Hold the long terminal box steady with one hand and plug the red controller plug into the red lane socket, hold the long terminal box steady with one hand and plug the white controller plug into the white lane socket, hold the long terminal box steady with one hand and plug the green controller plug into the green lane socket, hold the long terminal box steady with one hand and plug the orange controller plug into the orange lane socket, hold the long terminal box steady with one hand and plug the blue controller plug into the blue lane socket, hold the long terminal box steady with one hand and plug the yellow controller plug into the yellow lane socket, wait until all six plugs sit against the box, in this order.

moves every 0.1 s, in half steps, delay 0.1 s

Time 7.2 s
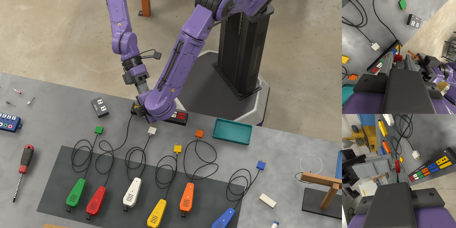C561 R471912491535553423468584544009e443874617 L465907485468584544459446573035e523810515

R497502497483494557500 L504468489502462451500e457498542
R496500495478492575500 L497478497503450436500e441512545
R496502495476488585500 L494484500502444429500e438526538
R498502494474488589500 L497488500503440424500e439540524
R499500493472488593500 L499490498503438421500e444554509
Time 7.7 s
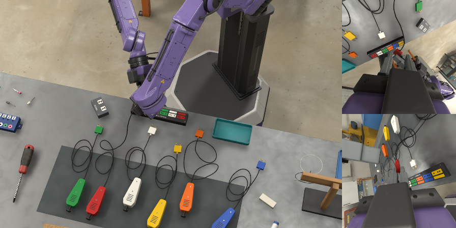C561 R470913491520555419441573534009e442865616 L466901483483590540431461561035e515810522

R498496491472488590500 L501496502503440421500
R498492491473490585500 L502504506502444429500
R499492493480492565500 L506516513501456443500
R502494496487496540500 L510530518
L513540521501488486491
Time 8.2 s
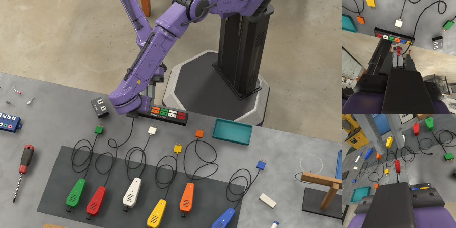C561 R470913489496544410405527518009e444866614 L466899483516590541403506524035e506822522

L513540521
L509534519
L506526513
L504516507
L503508503
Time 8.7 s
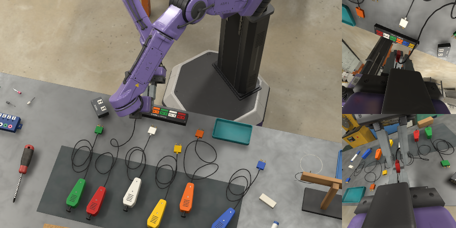C561 R470912489492540409403516516009e444866614 L469907487522587544403516516026e504824523

L501502502500500500474
hold
hold
L498500501
hold
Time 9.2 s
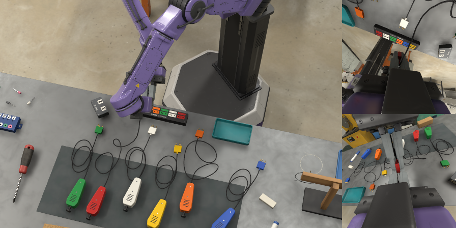C561 R469912489491540409403516516009e444866614 L469908488522587543403516516009e504824523

hold
hold
hold
hold
R501500502500500500521
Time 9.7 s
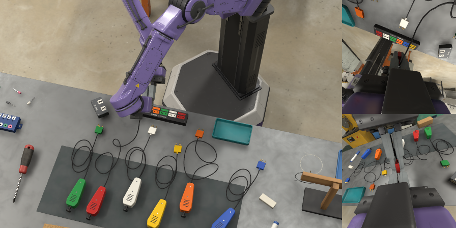C561 R469913489491540409403516516009e444866614 L469908488522587543403516516009e504824523

hold
hold
hold
R500498503
R501494510 L504492499
R500490521 L513484497500502500500
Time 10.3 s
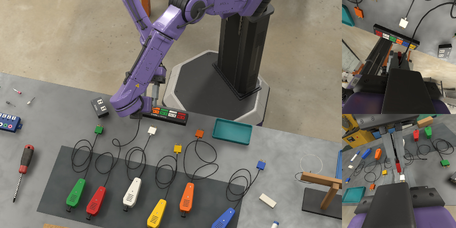C561 R470913489491540409403516516030e444866614 L469908488522587544403516516009e504824523

R493484541500502497500 L535482501498510504500
R486480557504504489493 L556486507497524508500
R470484569512516465500e454476553 L574494512494554518500e509444553
R444494573523530441488e453474559 L587506512491586526500
R442514558531540420500e467490547 L584516514489608533500
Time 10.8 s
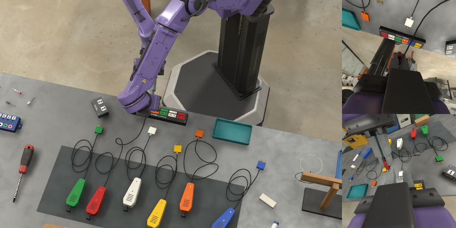C561 R468910498491543410404522520023e438863620 L476906488522589540405511528009e506817527

R436534542536546408489 L581526514489620539500
R445556522540548402500 L576536511489624539500
R461570507538548401500e508538493 L570546511489626539500
R479574494536546408500e520556483 L552552508489626539500
R492568491531540417500e524556479 L535552507489624539500
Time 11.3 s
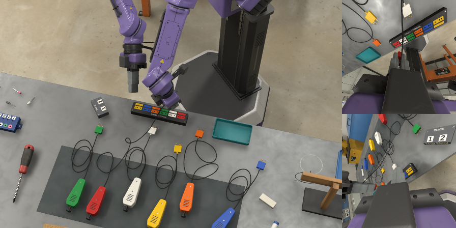C561 R456917506500567425445562555000e434864626 L493912491519597514455496589009e512804539

R501552492521528442500e523544480 L517542504490604535500
R502536493 L505530503491580526500
R502518496505506488500 L500516503496548517500
L498508501497524508500
hold
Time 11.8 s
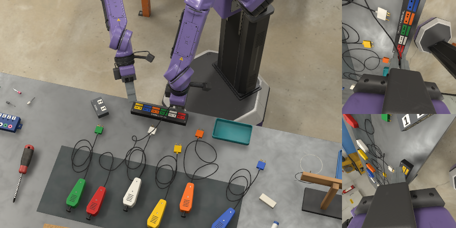C561 R455928504514574434483567572000e438872622 L497921492501600500523499597009e523798534

hold
R500500500
hold
R502508499 L502504499
R502520493 L500514500
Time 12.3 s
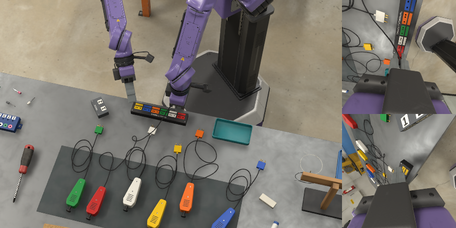C561 R455928504515574435484567573000e438873622 L497921492500600500527500596009e524798533

R502528493 L500524500
R502528493 L500530500
R500522497 L500530500
R502516499 L500526500
R500512500 L500520500
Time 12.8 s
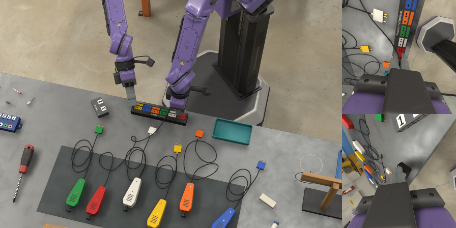C561 R456933503515574435484567573000e440875621 L497926492500600500527500596009e522800530

R500510500 L500514500
R500508500
L500504500
hold
hold
hold
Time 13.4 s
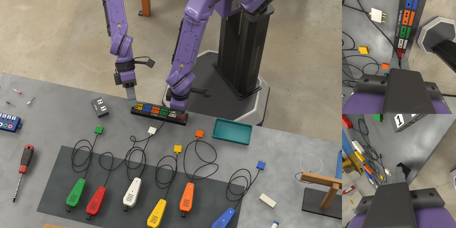C561 R456934503515574434484567572000e440876621 L497928492500600500527500596009e521802528

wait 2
L500502497502500499500
L500506497
L500508497
L500512500
L500512500
L500514500
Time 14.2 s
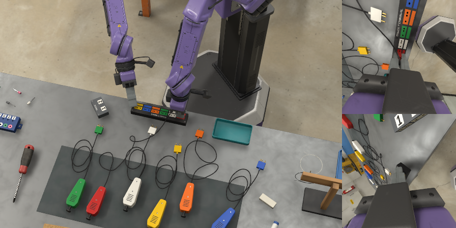C561 R456934503515574434484567572000e440876621 L497929492500600500527500596009e521803527

L500516500
L500518500
L500518500
L500520500
L500520500
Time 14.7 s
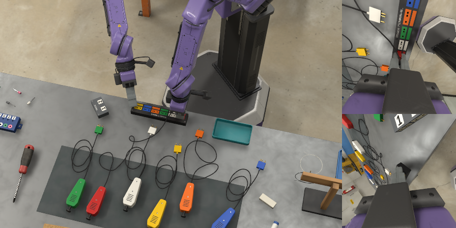C561 R456934503515574434484568572000e440876621 L497931492500600500526500596009e520804526

R500508500 L500522500
L500524500
R499502496500500500500 L499502498
hold
hold
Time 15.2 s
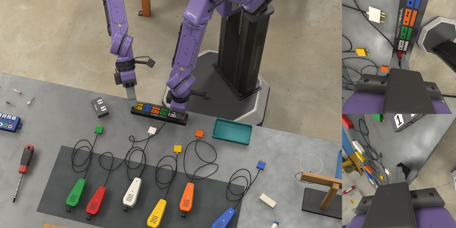C561 R456934503514574434484568572000e441876621 L497932492499600500527500596009e520804526

L499502498500500500500
R499502498
hold
L500502500500500500514
hold
hold
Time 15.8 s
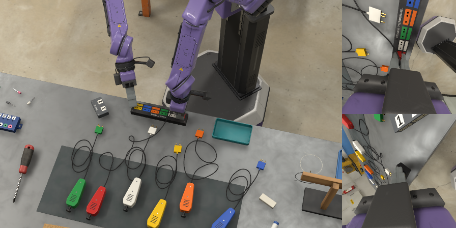C561 R456934503514574434484568572000e440876621 L497932492500600500526500596014e520804526

hold
L501494502
L501484502
R498488504 L500462500
R496464511 L497436497500498500500
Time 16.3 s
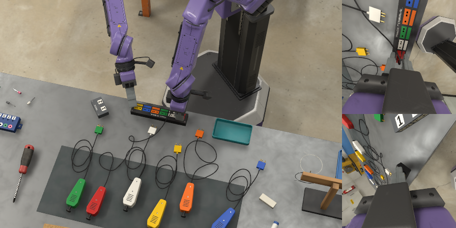C561 R456934503515574434484568572000e440876621 L497931492500600500526500596023e520803526

R496428517494498500514 L488416492500488500500
R496396522482494500507 L474406485500470500500
R497372524467492499511 L452418475500446500508
R497362521456488498500 L432444464502424499500
R497372515453488498503 L415480454502408499506
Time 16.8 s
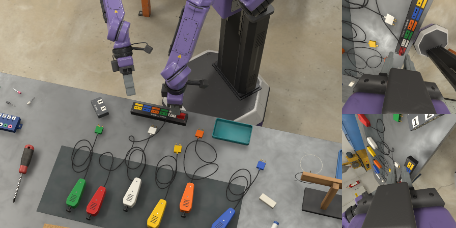C561 R455916506516566426482575563017e434871627 L492914489500600500507500600031e524797535

R498396510455486497500 L410514451502402499500e416560501
R500428506463490497500 L414542453500398500507
R500460503 L425564459498398501500
L443576470498398501500
L463578479498400501500
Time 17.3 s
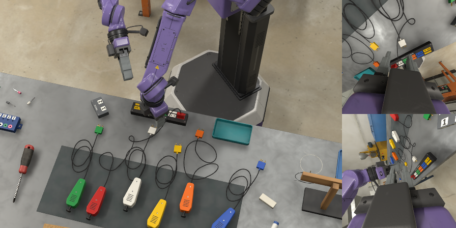C561 R454898508523545414479589541020e429871638 L475919480501600501440500580044e508808536

L480566489497410500500
L492550494497428500500
L497530497498452501500
L499514498498474501500
L500506500
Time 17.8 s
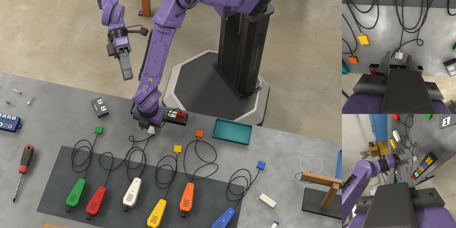C561 R454898508523544413479589540020e429872639 L471930478500600500407500537044e500820534

hold
hold
hold
L499514498500500500491
L497530497
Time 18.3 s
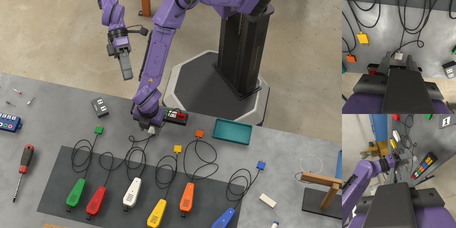C561 R454898508523544413479589540020e429872639 L471931478500600500406500535043e500820534

L497540497
L499542498e488530489
L499532498e491524492
L500522500e493516495
Re502508499 L500510500500502500500e497508497
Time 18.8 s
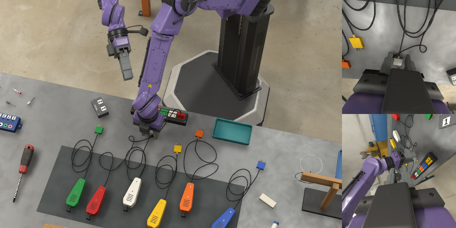C561 R454898508523544413479589540020e429872639 L471938477500600500406500535035e498825532

hold
L500502500
hold
L500502500500500500465
hold
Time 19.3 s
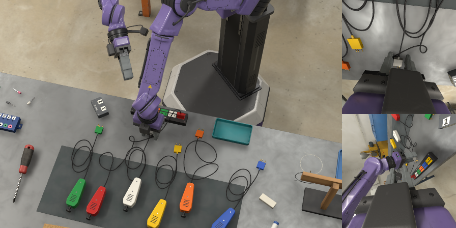C561 R455898508523544413479589540020e429873639 L471939477500600500406500535035e498826531

hold
hold
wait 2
R511504498499502498500 L511486498501502502500
R526510496496508495500 L523468496503510503500
R546520492495514491500 L534438497511536506500
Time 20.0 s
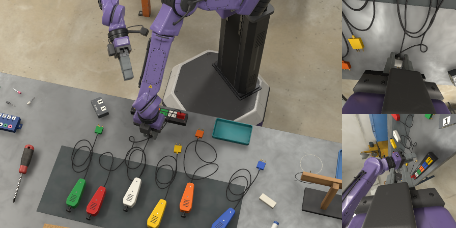C561 R455899508522544413480589540020e429873639 L472938477500600500407500536024e498826531

R559524489492518491500 L535412501519562510500
R568526484491520489500 L517396514526586515500e569430469
R565528478491522489500 L495392528529598515500
R559530470490524488500 L466406543532604515500
R552530463490524488500 L448424550532604515500
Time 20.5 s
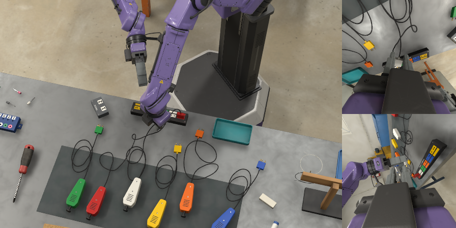C561 R466903505515539409490592538020e434884636 L476922478496599513430487571024e509813526

R540530452491520489500 L451458545527592513500
R532530443493516492500e568552454 L466486534522576513500
R520528440e557530453 L481502521515548508500
R511524445
R505518454
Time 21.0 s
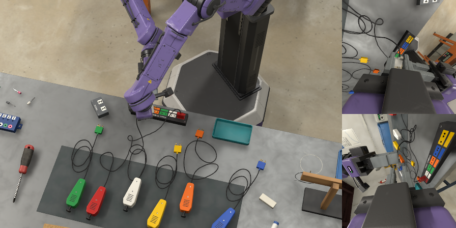C561 R475910494505533406501594533020e448897627 L468913487502594533487468594024e514814520

R503514463 L500500503
R500510473
R500506482500500500500
hold
R499500496500500500480
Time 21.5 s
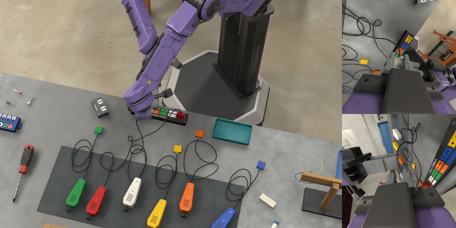C561 R476913487505533406501594533020e453897621 L467913487502594533488467594024e514814520

hold
hold
hold
hold
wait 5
L501502502500500500515
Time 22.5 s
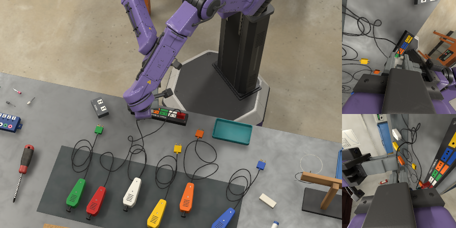C561 R476913487505533406501594533009e453896620 L467913487502594533488467594024e514814520

L501502502500500500511
hold
hold
L499492498
L499476493
L498460486
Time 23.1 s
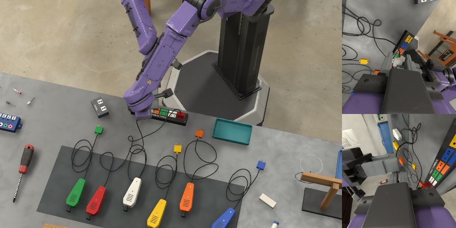C561 R475913487505533406501594533009e453896620 L467913487502594533488467594035e514814520

L500446482
R500498500500498506500 L498446483501510502500
R500500500499496517500 L499456487504524505500
R498500501497490537500 L499470490509548511500e507508483
R500502503494482558500 L500480494514576517500
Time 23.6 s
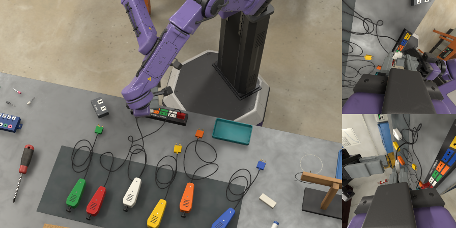C561 R476913487505533406500594533009e453896620 L467905484502594534491467594035e516812519

R501502502493478575500e480472499 L503486497517596520500
R501502502493474583500 L506490498518608524500
R501504502492474586500 L509490498519612525500
R501502502492474589500 L511490498519614525500
R501504502492474589500 L513492499518614524500
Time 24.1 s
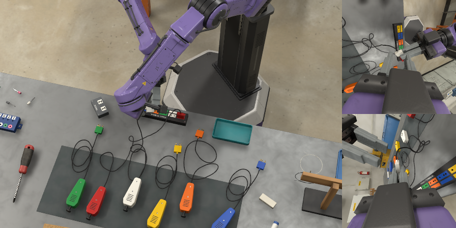C561 R475913487503530405448582524009e449890619 L468901483514591539556460573035e517817513

R501502502492474586500e486466493 L514494501518614524500
R501502502493476577500 L513500502518602521500
R501502502496482562500 L512508505514580517500
R501500502497488542500 L514520509509554511500
R501500502498494523500 L515534514505528506500
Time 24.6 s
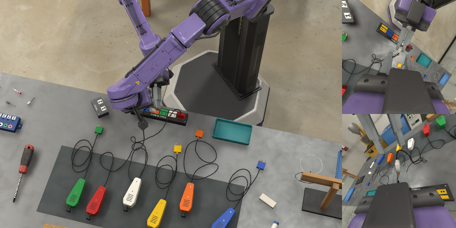C561 R476914487503527404408539508009e446883618 L471900483528590534594467507035e518820510

L516540515503512503491
L514542517
L512536514
L509526511e497498505
L507516508
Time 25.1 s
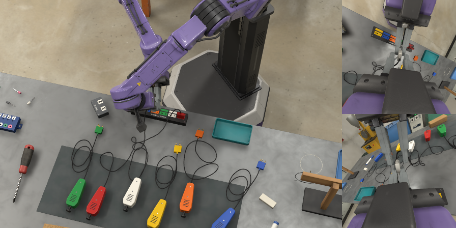C561 R476914488503526404405529505009e445881617 L473908486530589533595470495026e519820509

hold
L501502502500500500474
L500500500
hold
hold
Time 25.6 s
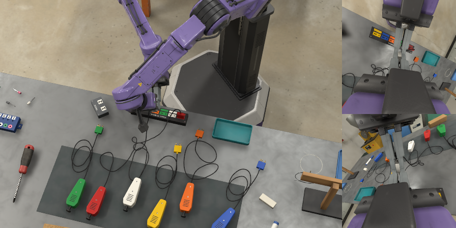C561 R475914488503527404405530505009e445881617 L474910487530589533595470495009e519820510

hold
hold
R501498502500498500521
hold
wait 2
R500498506 L501496502
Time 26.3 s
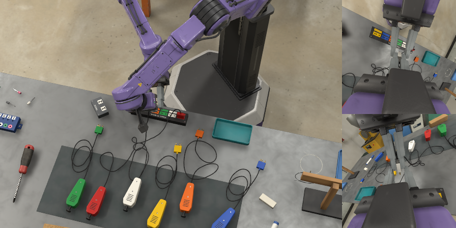C561 R476914488504527404405530505030e445881617 L474910487530590533595470495009e519820510

R497496515 L503488500
R493492535499502498500 L511482506497496500500
R485486556500504494500 L527482519494488500500
R471486570504510478493e455500561 L540488531487470501500
R458490576512520450500e454500566 L548500540480446501500
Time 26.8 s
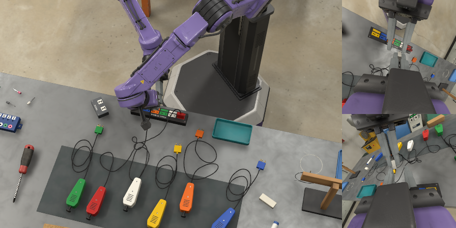C561 R475913492503527404405531505030e442881621 L476908488529590533595470497009e521817511

R445500571518530426488e460506569 L549512542473426502500
R433514563524538408500e467508563 L548522540467414502500
R430532547524540400489e481516551 L546532534464408502500
R433552529526542395500e493522532 L542542530463404503500
R447566509524542400500e508528512 L535548522463404503500
